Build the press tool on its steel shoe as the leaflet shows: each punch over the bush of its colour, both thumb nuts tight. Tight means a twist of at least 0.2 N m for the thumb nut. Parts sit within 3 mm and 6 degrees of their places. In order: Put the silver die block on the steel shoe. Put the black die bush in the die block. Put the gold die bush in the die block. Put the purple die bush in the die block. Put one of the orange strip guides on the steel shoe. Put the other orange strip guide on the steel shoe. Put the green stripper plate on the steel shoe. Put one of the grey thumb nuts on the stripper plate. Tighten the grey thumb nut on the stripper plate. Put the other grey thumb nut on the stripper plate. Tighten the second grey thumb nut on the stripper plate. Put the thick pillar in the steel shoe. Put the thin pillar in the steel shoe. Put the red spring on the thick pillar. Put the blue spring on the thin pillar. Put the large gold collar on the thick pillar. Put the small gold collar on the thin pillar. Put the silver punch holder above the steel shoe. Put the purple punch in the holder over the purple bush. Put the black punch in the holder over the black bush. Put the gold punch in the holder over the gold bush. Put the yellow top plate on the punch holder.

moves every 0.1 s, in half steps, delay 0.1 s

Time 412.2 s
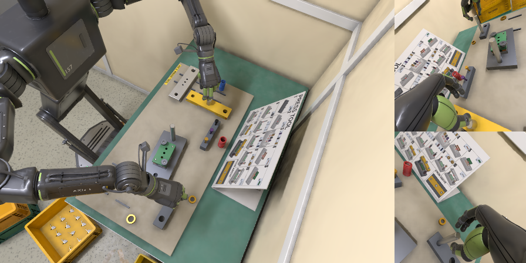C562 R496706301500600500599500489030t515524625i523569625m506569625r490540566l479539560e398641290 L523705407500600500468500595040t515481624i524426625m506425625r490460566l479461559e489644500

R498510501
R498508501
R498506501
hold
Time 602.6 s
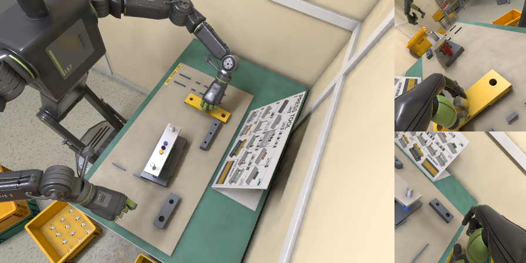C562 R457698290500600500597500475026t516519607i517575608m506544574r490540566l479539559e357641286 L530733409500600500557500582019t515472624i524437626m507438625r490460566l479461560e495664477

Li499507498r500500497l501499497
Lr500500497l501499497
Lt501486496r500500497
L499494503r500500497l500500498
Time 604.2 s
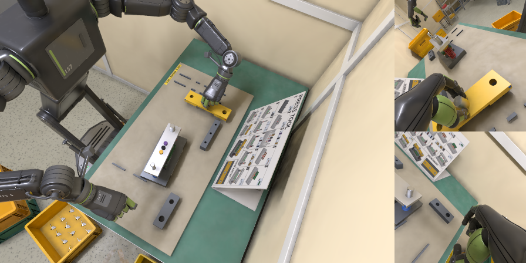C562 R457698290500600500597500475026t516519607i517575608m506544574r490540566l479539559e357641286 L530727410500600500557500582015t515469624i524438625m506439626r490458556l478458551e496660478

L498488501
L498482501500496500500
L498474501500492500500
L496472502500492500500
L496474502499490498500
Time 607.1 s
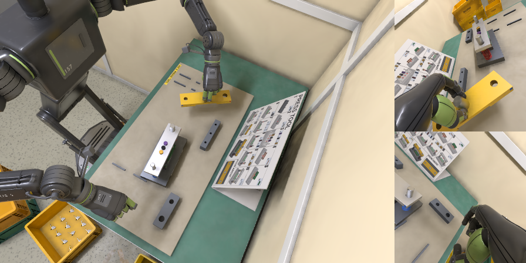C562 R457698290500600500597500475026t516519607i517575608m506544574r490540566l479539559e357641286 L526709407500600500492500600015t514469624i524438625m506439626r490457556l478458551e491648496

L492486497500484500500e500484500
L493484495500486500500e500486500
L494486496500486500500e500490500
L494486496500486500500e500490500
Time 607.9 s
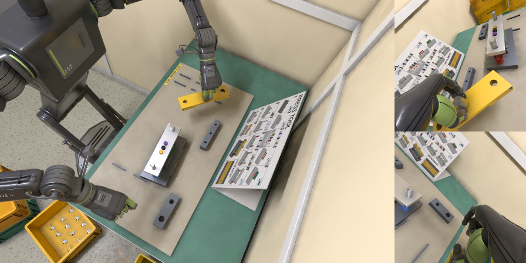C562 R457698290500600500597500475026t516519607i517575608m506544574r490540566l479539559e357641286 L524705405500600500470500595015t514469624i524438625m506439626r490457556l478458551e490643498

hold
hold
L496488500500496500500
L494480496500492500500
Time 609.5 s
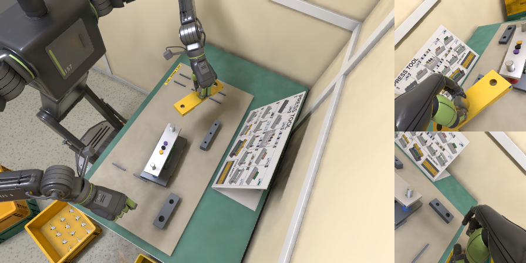C562 R457698290500600500597500475026t516519607i517575608m506544574r490540566l479539559e357641286 L518693397500600500441500581015t515469624i524438625m506439626r490457556l478458551e492635492

L481488480500488500500e509492473
L480488478500488500500e510490471
L480490477500488500500e509490469
L480490474500488500500e508490467
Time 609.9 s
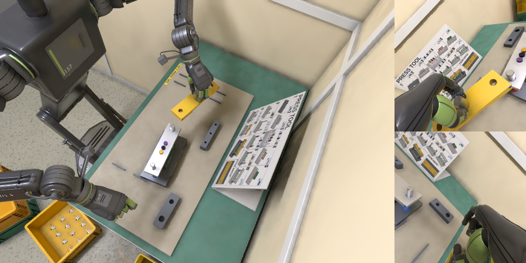C562 R457698290500600500597500475026t516519607i517575608m506544574r490540566l479539559e357641286 L514691392500600500433500575015t515469624i524438625m506439626r490457556l478458551e493633487

L480490474500488500500e509492464
L479490475500488500500e508492462
L480492477500488500500e506492463
L481494476500488500500e506492462
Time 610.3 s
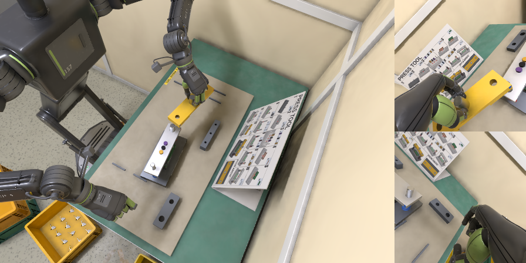C562 R457698290500600500597500475026t516519607i517575608m506544574r490540566l479539559e357640286 L510690386500600500427500568015t515469624i524438625m506439626r490457556l478458551e495631480

L481492476499488498500e505492460
L480492474499488498500e505494460
L480494474500490500500e505496460
L481494476500492500500e503496461
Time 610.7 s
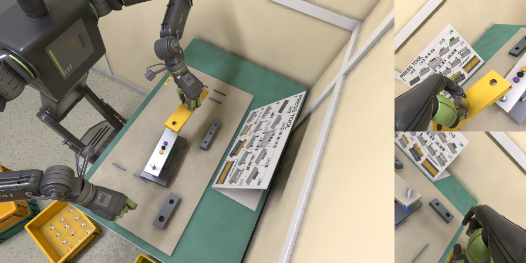C562 R457698290500600500597500475026t516519607i517575608m506544574r490540566l479539559e357641286 L506690380501600500421500561015t515469624i524438625m506439626r490457556l478458551e496629471

L482494478498492501500e500494464
L480496478497494499500
L481496480499494498500
L480496478500494500500
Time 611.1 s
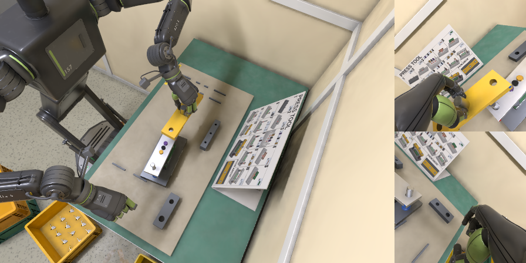C562 R457698290500600500597500475026t516519607i517575608m506544574r490540566l479539559e357641286 L503690374500600500417501556015t515469624i524438625m506439626r490457556l478458551e496629464

L484496477498494501500
L484496477497494499500
L482496478499494498500
L481496476499492498500
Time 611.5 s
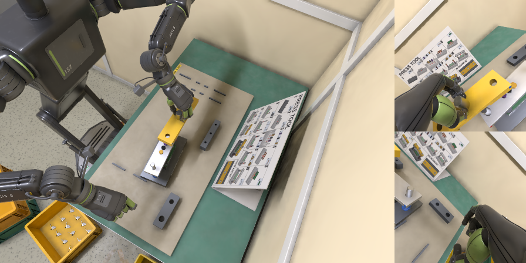C562 R457698290500600500597500475026t516519607i517575608m506544574r490540566l479539559e357641286 L499690368501600499415501552015t515469624i524438625m506439626r490457556l478458551e496629456

L483496475498492501500
L482496478498494501500
L482498478499494498500e493496463
L484498477499494498500e491496460
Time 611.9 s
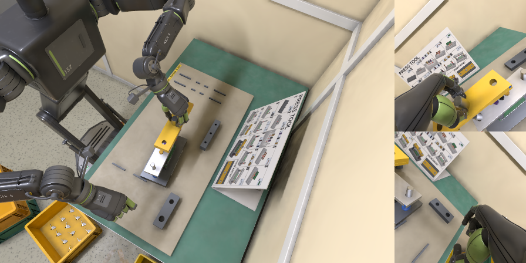C562 R457698290500600500597500475026t516519607i517575608m506544574r490540566l479539559e357641286 L495691362501600499412501548015t515469624i524438625m506439626r490457556l478458551e495629448

L484496477499494498500e491498464
L483498479498494501500e491502464
L482498478e490502467
L484498477
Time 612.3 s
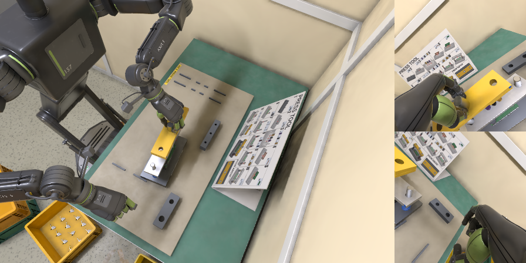C562 R457698290500600500597500475026t516519607i517575608m506544574r490540566l479539559e357640286 L492692357501600498410502543015t515469624i524438625m506439626r490457556l478458551e493629441

L484498477499500498500
L484500477
L484504477
L484504477t501479493i498511496m500510496
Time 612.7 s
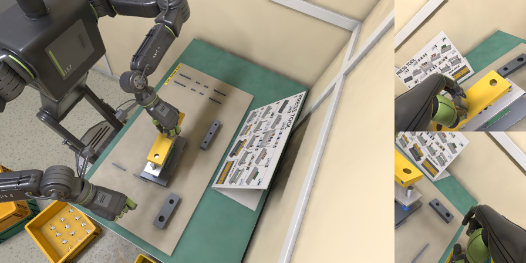C562 R457698290500600500597500475026t516519607i517575608m506544574r490540566l479539559e357641286 L489693351502600498410502543015t515469624i524438625m506439626r490457556l478458551e491629434

L487502482
L491498491
L495496498
hold
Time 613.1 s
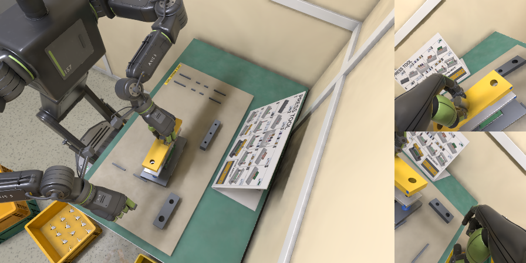C562 R457698290500600500597500475026t516519607i517575608m506544574r490540566l479539559e358641286 L486694346502600498410502543015t514469624i524438625m507439626r490457556l478458551e490631429

hold
hold
L499494503
hold
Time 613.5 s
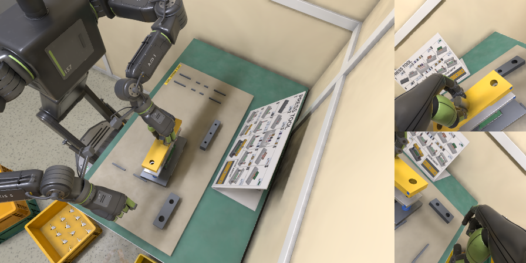C562 R457698290500600500597500475026t516519607i517575608m506544574r490540566l479539559e358641286 L486694346502600498410503543015t514469624i524438625m507439626r490457556l478458551e490631429

hold
L500492504
hold
hold
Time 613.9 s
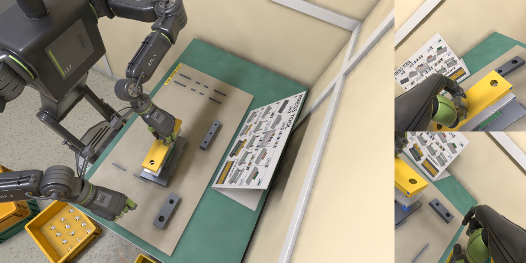C562 R457698290500600500597500475026t516519607i517575608m506544574r490540566l479539559e358641286 L486694346502600498410503543015t514469624i524438625m507439626r490457556l478458551e490631429

hold
L497496504
L496498504
L494500505
L496500504500498500500
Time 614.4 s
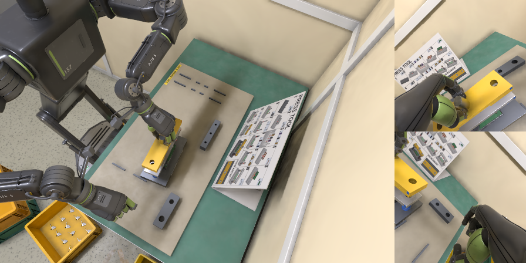C562 R457698290500600500597500475026t516519607i517575608m506544574r490540566l479539559e358641286 L486695346502600498410503543015t514469624i524438625m507439626r490457556l478458551e490631429

L498498505
L498498505
hold
hold
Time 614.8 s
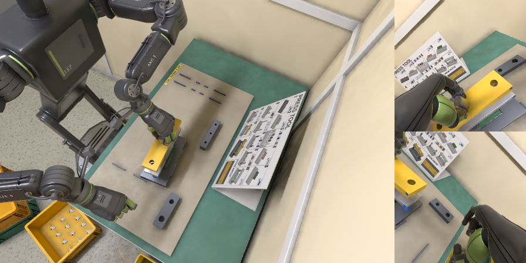C562 R457698290500600500597500475026t516519607i517575608m506544574r490540566l479539559e358641286 L485695347502600498409502542015t514469624i524438625m507439626r490457556l478458551e490632429

hold
L498496501
L500498500t503479493m499511495
hold
hold
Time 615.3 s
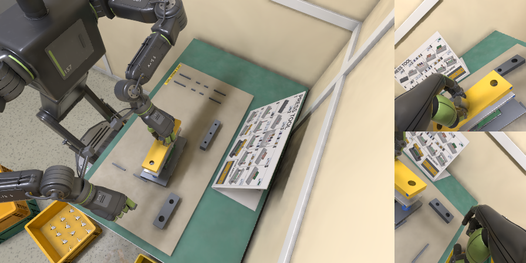C562 R457698290500600500597500475026t516519607i517575608m506544574r490540566l479539559e358641286 L485696346502600498409502542015t515469624i524438625m507439626r490457556l478458551e490632429

hold
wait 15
L500494504500502500500
hold
hold
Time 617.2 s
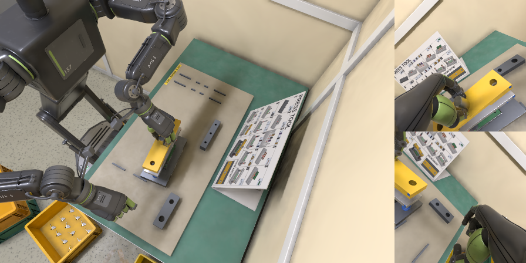C562 R457698290500600500597500475026t516519607i517575608m506544574r490540566l479539559e358641286 L486696346502600498410502543015t515469624i524438625m507439626r490457556l478458551e490632429

L497494504498502501500
hold
L499496503
hold
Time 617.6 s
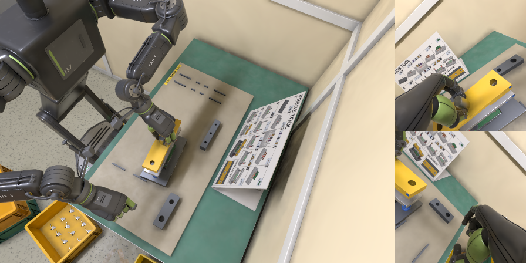C562 R457698290500600500597500475026t516519607i517575608m506544574r490540566l479539559e358641286 L486696346501600498410502544015t515469624i524438625m507439626r490457556l478458551e490632430

L499494503
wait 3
L500494504
L500494504500502500500
hold
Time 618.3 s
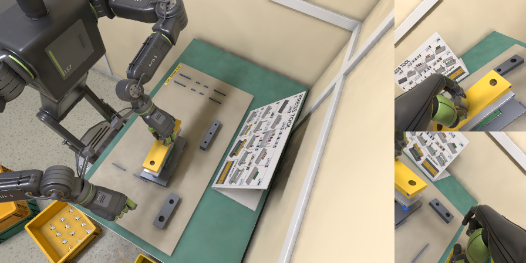C562 R457698290500600500597500475026t516519607i517575608m506544574r490540566l479539559e358641286 L486696346501600498410502544015t515469624i524438625m507439626r490457556l478458551e490632430

L497496504
hold
L498498501e496496493
L498498501
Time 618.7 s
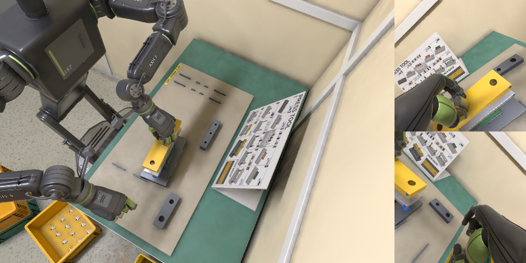C562 R457698290500600500597500475026t516519607i517575608m506544574r490540566l479539559e358641286 L486696347501600498410502545015t515469624i524438625m507439626r490457556l478458551e490632430

L499498503
L500498504
L500498504
Lt501479492
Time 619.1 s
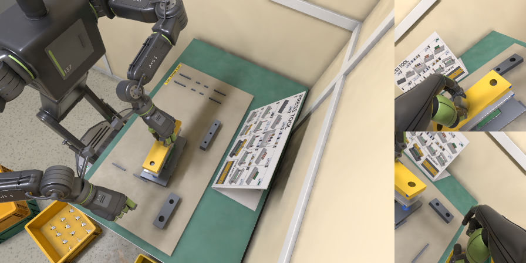C562 R457698290500600500597500475026t516519607i517575608m506544574r490540566l479539559e358640286 L486697346501600498411502545015t515469624i524438625m507439626r490457556l478458551e490632429

hold
L497494504
hold
hold
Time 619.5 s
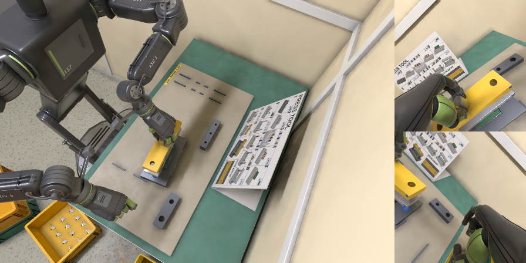C562 R457698290500600500597500475026t516519607i517575608m506544574r490540566l479539559e358640286 L486698346501600498410502545015t515469624i524438625m507439626r490457556l478458551e490632429

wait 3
L499496503
L499498503
L497500504
L497500504499500498500
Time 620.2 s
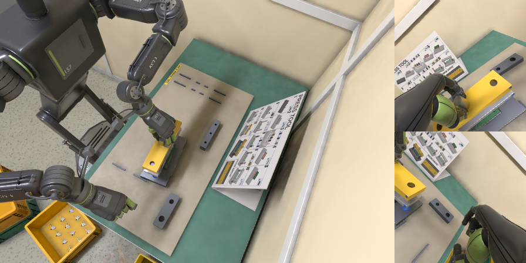C562 R457698290500600500597500475026t516519607i517575608m506544574r490540566l479539559e358640286 L486698346501600498410502545015t515469624i524438625m507439626r490457556l478458551e490633429

L497502504
hold
L499500503
L499500503
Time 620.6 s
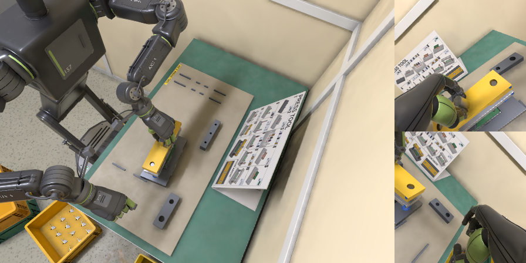C562 R457698290500600500597500475026t516519607i517575608m506544574r490540566l479539559e358640286 L486699346502600498411503545015t515469624i524438625m507439626r490457556l478458551e490633429

L499502503
L499502503
L499500503500498500500
L500498504
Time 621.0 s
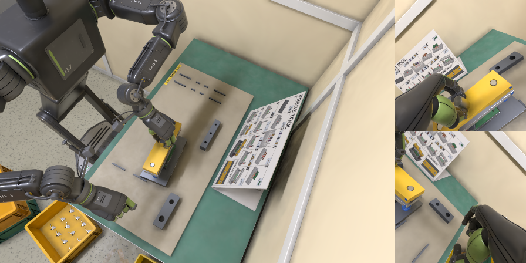C562 R457698290500600500597500475026t516519607i517575608m506544574r490540566l479539559e358640286 L486701346502600498410503544015t515469624i524438625m507439626r490457556l478458551e490634429

L500498504
hold
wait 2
L497496504
hold
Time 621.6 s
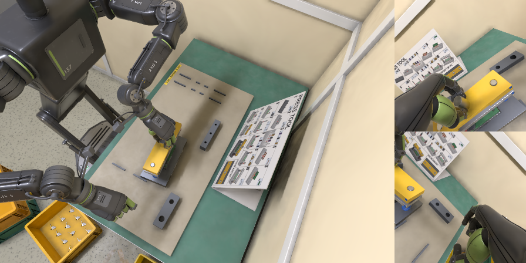C562 R457698290500600500597500475026t516519607i517575608m506544574r490540566l479539559e358640286 L486702346502600498410502544015t515469624i524438625m507439626r490457556l478458551e490635429

L497498504
L499500503
L499500503
L497500504
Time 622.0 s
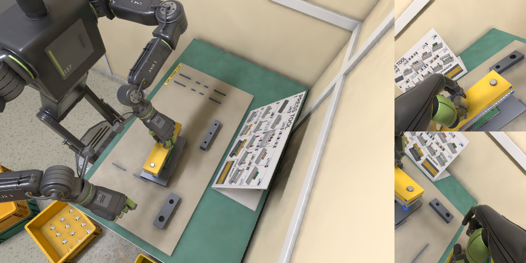C562 R457698290500600500597500475026t516519607i517575608m506544574r490540566l479539559e358640286 L486703346502600498410502544015t515469624i524438625m507439626r490457556l478458551e490635428

L497500504
L497500504
L499500503
L499500503
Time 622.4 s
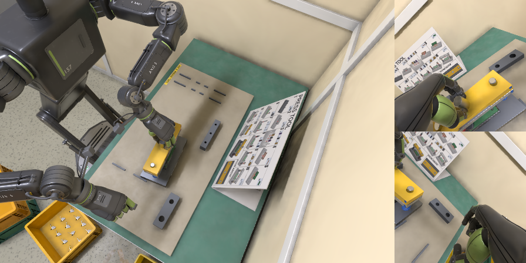C562 R457698290500600500597500475026t516519607i517575608m506544574r490540566l479539559e358640286 L486704346502600498410502544015t515469624i524438625m507439626r490457556l478458551e490636428

L499500503
L499500503
L499500503
hold
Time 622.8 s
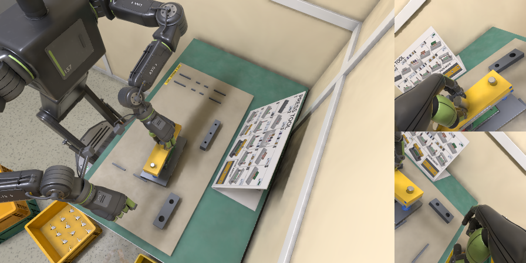C562 R457698290500600500597500475026t516519607i517575608m506544574r490540566l479539559e358640286 L486705346502600498410503544015t515469624i524438625m507440626r490457556l478458551e490637428

hold
L499502503t502484495i499508497m499508497
Lt500495499i500503499m500503499
Lt500501500i500499500m500499500
L499502503t500503500i500497500m500497500
Lt500504500i500495500m500495500
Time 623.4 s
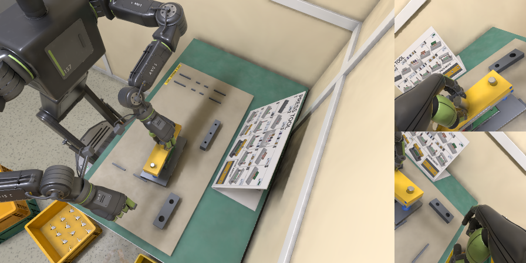C562 R457698290500600500597500475026t516519607i517575608m506544574r490540566l479539559e358640286 L486705346502600498410503544018t514471624i524437625m506439626r490457556l478458551e490637428

Lt500516500i500483500m500480499r500501502l501502502
Lt501518500i500487501m500484500r500502506l500501503
Lt501517500r500501505l500502505
Lt501505500m500499500
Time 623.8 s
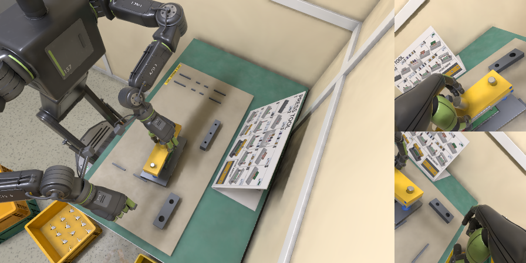C562 R457698290500600500597500475026t516519607i517575608m506544574r490540566l479539559e358640286 L486706346502600498410502544049t515486624i524422625m506421626r490459560l478459554e490637428

Lt500497501r500500502
Lr500500502l500500502
Lt500496500r500500502
Lr500500502l501500502
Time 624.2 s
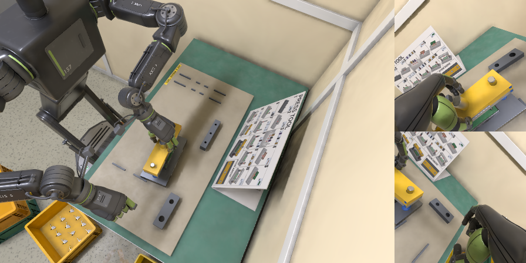C562 R457698290500600500597500475026t516519607i517575608m506544574r490540566l479539559e358640286 L486706346502600498410503544049t515486625i524422626m506421625r490459564l478460558e490638428

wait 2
L497482504r500501501l500500501
L496462504e496476502
L498440505499500498500e496462506
L503430510499502498500e500460513
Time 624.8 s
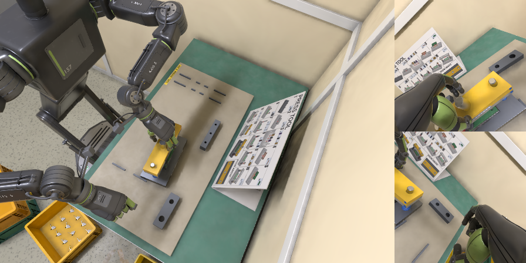C562 R457698290500600500597500475026t516519607i517575608m506544574r490540566l479539559e358641286 L485702346502600498410503544048t515485624i524422626m506421625r490460566l479461559e490635428

L507444519500508500500
L512466530501514502500
L521482548503522501500
L529488564503526501500
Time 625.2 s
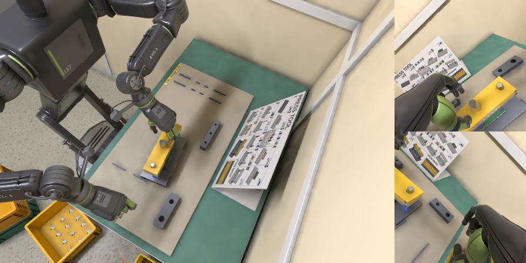C562 R457698290500600500597500475026t516519607i517575608m506544574r490540566l479539559e358640286 L487691350502600498413503549048t515485624i524422626m506421625r490460566l479461560e491628435

L534490573501528502500
L534492577501528502500e516500599
L532498578503528501500e508502597
L530500574503528501500e502508595
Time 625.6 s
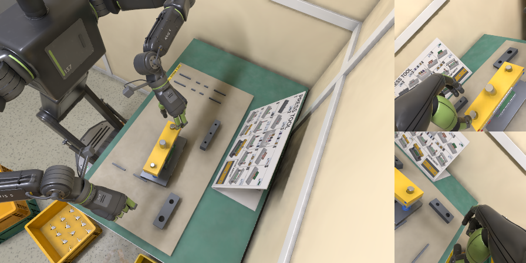C562 R457698290500600500597500475026t516519607i517575608m506544574r490540566l479539559e358640286 L494689365501600499425502566048t515485624i524422626m506421625r490460566l479461560e496628455

L528502571501528502500e498514590
L527504569501526502500e493514586
L527508569500528500500e489516581
L527510569500528500500
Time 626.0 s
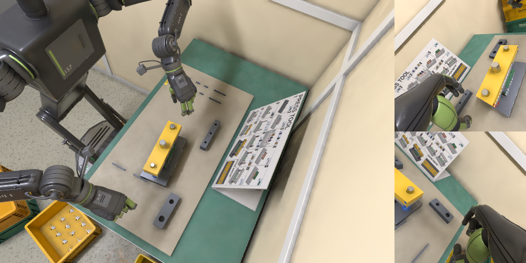C562 R457698290500600500597500475026t516519607i517575608m506544574r490540566l479539559e357641286 L501690380500600500440500580048t515485624i524422626m506421625r490460566l479461560e496631476

L526512567500528500500
L524514566500528500500
L526512565500528500500
L528512566500528500500
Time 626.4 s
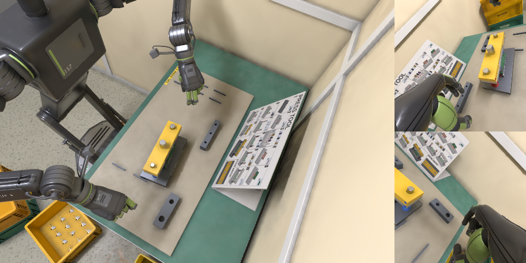C562 R457698290500600500597500475026t516519607i517575608m506544574r490540566l479539559e358641286 L507693394500600500459500591048t515485624i524422626m506421625r490460566l479461560e492635493

L527514565500528500500
L526516563500526500500
L527516565500524500500
L527516565502524499500
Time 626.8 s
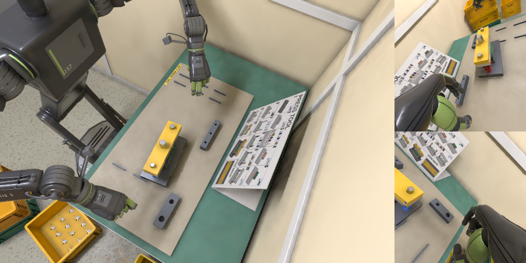C562 R457698290500600500597500475026t516519607i517575608m506544574r490540566l479539559e358641286 L513696408500600499478501598048t515485624i524422626m506421625r490460566l479461560e486640504

L521514552502520499500e487508520
L516510537500514500500
L509506518500508500500
L501502506
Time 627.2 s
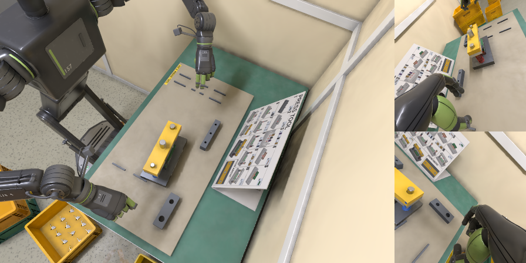C562 R457698290500600500597500475026t516519607i517575608m506544574r490540566l479539559e358641286 L518699419500600500493500600048t515485624i524422626m506421625r490460566l479461560e483643509

hold
hold
hold
hold
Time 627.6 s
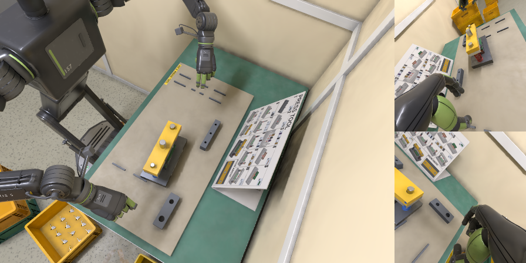C562 R457698290500600500597500475026t516519607i517575608m506544574r490540566l479539559e358640286 L518700420500600500494500600048t515485624i524422626m506421625r490460566l479461560e483643509

hold
hold
hold
hold
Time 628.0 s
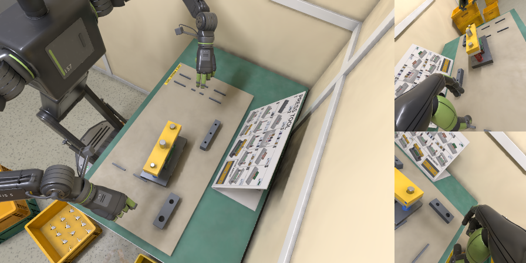C562 R457698290500600500597500475026t516519607i517575608m506544574r490540566l479539559e358640286 L518700420500600500494500600048t515485624i524422626m506421625r490460566l479461560e483643509

done
